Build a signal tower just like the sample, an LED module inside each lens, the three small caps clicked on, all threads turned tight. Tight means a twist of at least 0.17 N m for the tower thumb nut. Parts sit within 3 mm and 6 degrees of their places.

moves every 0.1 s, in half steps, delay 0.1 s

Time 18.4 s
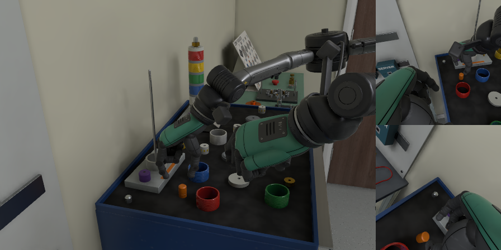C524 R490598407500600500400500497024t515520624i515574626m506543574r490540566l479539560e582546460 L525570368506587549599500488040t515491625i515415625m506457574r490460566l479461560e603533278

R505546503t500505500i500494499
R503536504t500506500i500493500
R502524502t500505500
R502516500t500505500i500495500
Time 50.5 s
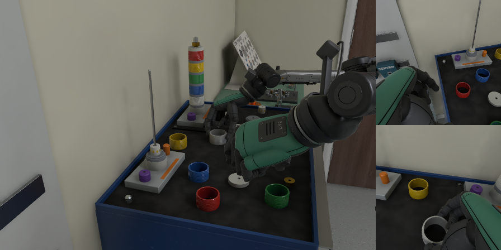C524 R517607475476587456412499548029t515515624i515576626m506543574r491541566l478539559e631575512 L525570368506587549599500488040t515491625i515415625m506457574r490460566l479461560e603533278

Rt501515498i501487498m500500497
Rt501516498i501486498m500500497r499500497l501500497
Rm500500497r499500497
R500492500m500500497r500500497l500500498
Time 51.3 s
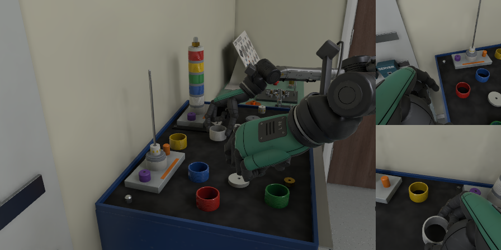C524 R516602475476587456412499548028t515517624i515575625m506543567r490541559l479539554e630574512 L525570368506587549599500488040t515491625i515415625m506457574r490460566l479461560e603533278

R466420476500494500500m500500497r500501498
R457418470500494498500m500501498l500501499
R455418468500494500500e433476471
R453418468500494500500m500501499r499501499l500501499e435474467
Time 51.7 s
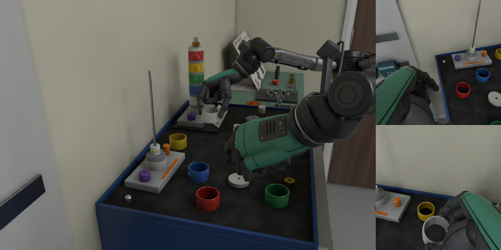C524 R510585470478587455410500544028t515517624i515575625m506544564r490542557l478541552e620569510 L525570368506587549599500488040t515491625i515415625m506457574r490460566l479461560e603533278

R453418468500494500500
R453418466
R453420466500496502500
R453420466500494502500
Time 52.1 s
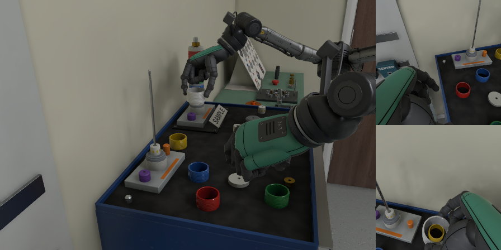C524 R499567462480587454409500541028t515517624i515575625m506545563r490543556l478542551e605561502 L525570368506587549599500488040t515491625i515415625m506457574r490460566l479461560e603533278

R451420464500494500500
R451422464500494500500
R450422462500494502500
R452428462502496502500
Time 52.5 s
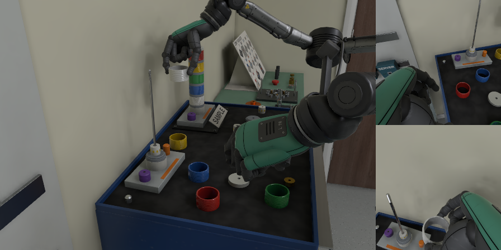C524 R489550455482586453407500536028t515517624i515575625m506545563r490543556l478542551e593548492 L525570368506587549599500488040t515491625i515415625m506457574r490460566l479461560e603533278

R456436460500496502500
R464454460500496502500
R477478465
R487494476
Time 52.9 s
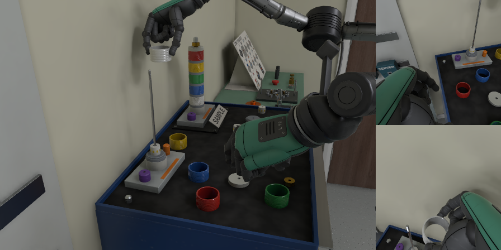C524 R480537446484587453405500532028t515517624i515575625m506545563r490543556l478542551e585533478 L525570368506587549599500488040t515491625i515415625m506457574r490460566l479461560e603533278

R494500489
Rt499515497i502485497
R500500502
hold
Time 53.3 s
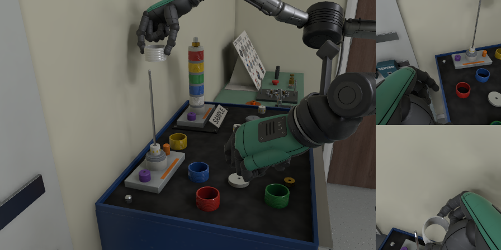C524 R478536442484587453405500532028t515517624i515575625m506545563r490543556l478542551e584532475 L525570368506587549599500488040t515491625i515415625m506457574r490460566l479461560e603533278

R496502486
R490508459t502515498
R486518445
R488532455
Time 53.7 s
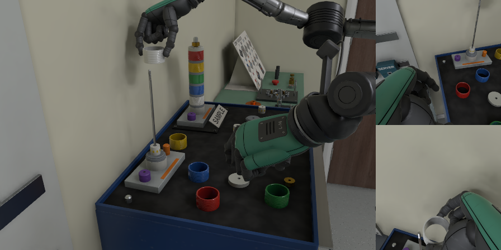C524 R477537439484587453405500532028t513517624i515575625m506545563r490543556l478542551e584531472 L525570368506587549599500488040t515491625i515415625m506457574r490460566l479461560e603533278

R493550475e496534488
R497568492
R500580500
R501582504
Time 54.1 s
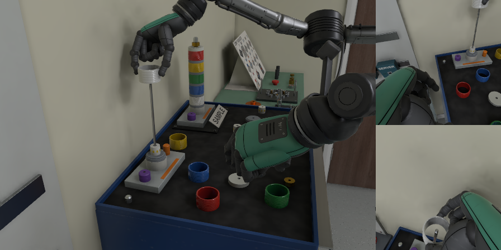C524 R475548432484587453405500532028t514516624i515575625m506545563r490543556l478542551e583537469 L525570367506587549599500488040t515491625i515415625m506457574r490460566l479461560e603533278

R502582502
R502580500
R500580500
R500580500
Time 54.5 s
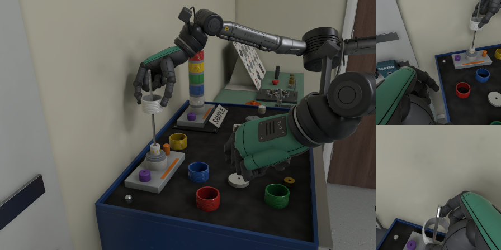C524 R475566432483587453405499532028t514516624i515575625m506545563r490543556l478542551e585548473 L525570368506587549599500488040t515491625i515415625m506457574r490460566l479461560e603533278

R500582502
R500582502e509540493
R500572502
R500554498498498500500
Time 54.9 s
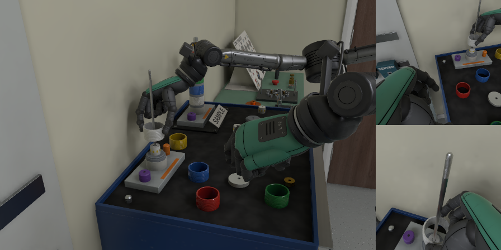C524 R475584433484587453405500532028t514516624i515575625m506545563r490543556l478542551e587556473 L525570368506587549599500488040t515491625i515415625m506457574r490460566l479461560e603533278

R500538500
R500522500500500500500
R500510500t503515498
hold
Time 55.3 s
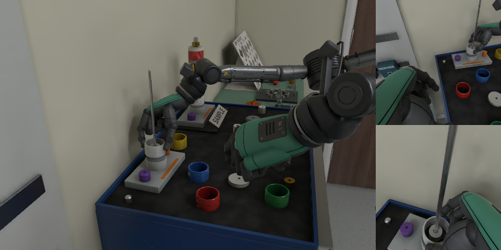C524 R474593433484586452405500531028t514516624i515575625m506545563r490543556l478542551e588559471 L525570368506587549599500488040t515491625i515415625m506457574r490460566l479461560e603533278

hold
hold
R500500500
Rt500512498i501489498
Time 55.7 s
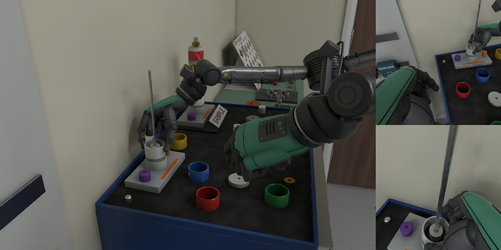C524 R474594432484587452405500532028t516516624i515575625m506545563r490543556l478542551e588560471 L525570368506587549599500488040t515491625i515415625m506457574r490460566l479461560e603533278

R500500502500498500500t500505500i500496500
R500500500500496500500t500499500i500501500
R500498500500494500500t500499500i500501500
R500498500500494500500t500498500i500501500
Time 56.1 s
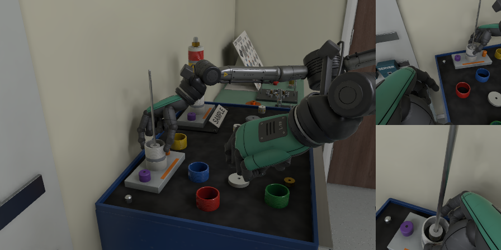C524 R475594433485587452404500530031t516515624i515576625m506545563r490543556l478542551e588559471 L525570368506587549599500488040t515491625i515415625m506457574r490460566l479461560e603533278

R498498500500496500500t500498500i500502500
R500498502500496500500t500495500i500506500m500500501r500500501l500500501
R503496508500496500500t500491500i500511500m500499505r500500503l500499504
R506494515t499491500i500511500m500498507r500499503l500499503
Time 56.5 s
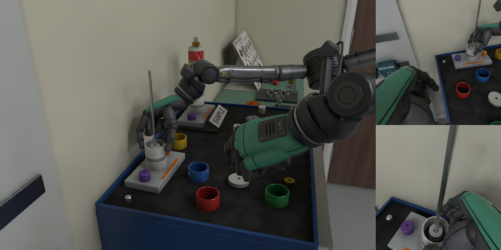C524 R475593433487587452403500526037t516511624i515581625m506545563r490543557l478542551e587559471 L525570368506587549599500488040t515491625i515415625m506457574r490460566l479461560e603533278

R513492533m500499507r500498506l501498505
R523490551500498500500m500500506r500499504l501500503
R549492562500494500500r500500504l500500503
R575494558500490500500r500500502l500500502e558542583
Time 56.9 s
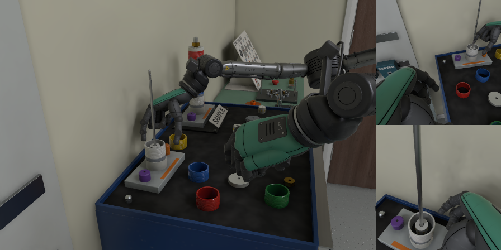C524 R479592441487587452403499525048t515503624i515590625m506543572r490541562l478540557e590560477 L525570367506587549599500488040t515491625i515415625m506457574r490460566l479461560e603533278

R595498543500488500500m500500501r500500502
R605504526500486498500
R609508513498486498500r500500501l501500501
R610510507498486498500r500499501
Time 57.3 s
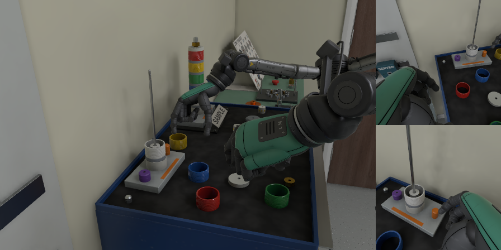C524 R499592450491587451401499517048t515503624i515590625m506543574r490541565l478540558e604569496 L525570368506587549599500488040t515491625i515415625m506457574r490460566l479461560e603533278

R612510505500486498500
R609510503500486498500l500499501e581512549
R609510503498486498500
R609510501498486498500
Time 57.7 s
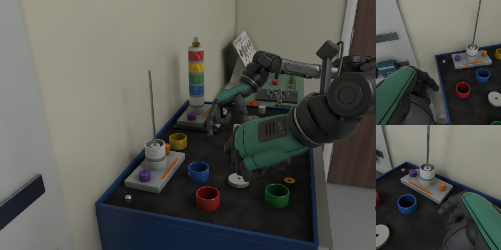C524 R523594451495587451400499507048t515503624i515590625m506543574r490540566l478539560e622573509 L525570368506587549599500488040t515491625i515415625m506457574r490460566l479461560e603533278

R601510500500488498500
R589510500500490498500
R571508500498490498500
R551504501498492498500
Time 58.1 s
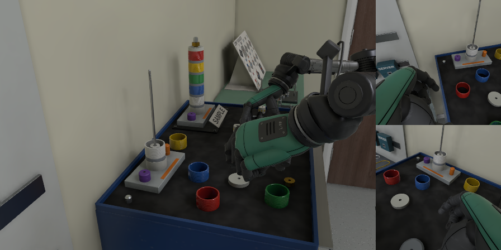C524 R544596451499587451400499500048t515503624i515590625m506543574r490540566l478539560e640570518 L525570368506587549599500488040t515491625i515415625m506457574r490460566l479461560e603533278

R528502500
hold
hold
hold
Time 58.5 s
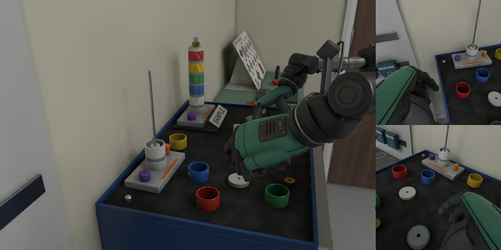C524 R550597451501587450400499497048t515503624i515590625m506543574r490540566l478539560e646567520 L525570368506587549599500488040t515491625i515415625m506457574r490460566l479461560e603533278

R503526477t500502500i500498500
R506552457t500505500i500495500
R504554457
R502542471t500504500i500495500
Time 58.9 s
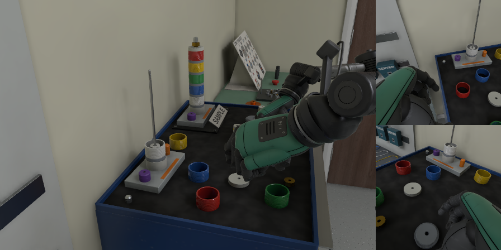C524 R550604445501587450400500497044t515506624i515587625m506543574r490540566l478539560e645571518 L525570368506587549599500488040t515491625i515415625m506457574r490460566l479461560e603533278

R500530486t500504500i500495500
R501518496t500504500i500495500
Rt500504500i500495500
R500502500t500504500i500495500
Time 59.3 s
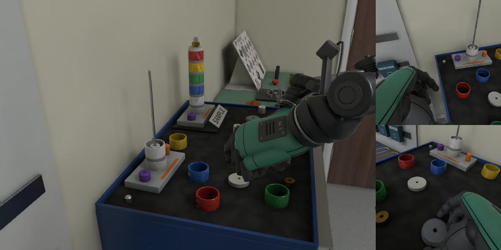C524 R550610442501587450400499497036t515511624i515580625m506543574r490540566l478539560e645574516 L525570368506587549599500488040t515491625i515415625m506457574r490460566l479461560e603533278

Ri500495500
R500500500t500504500i500495500
Rt500504500i500495500
Rt499500500i500499500
R500498500t500506499i501494499l501500499
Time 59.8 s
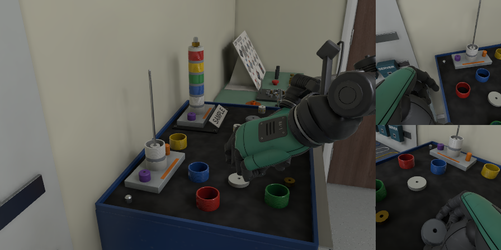C524 R550610442501587450400500497031t515513625i515575626m506543574r490540566l478539560e645574516 L525570368506587549599500488040t515491625i515415625m506457574r490460566l479461560e603533278

Rt500512499i501488498m500500497r500500497l501500497
Rt501517498i502484497
Rm500500497r500500497l501500497
Rt501517497i502483496m500500497r500500497l501501497
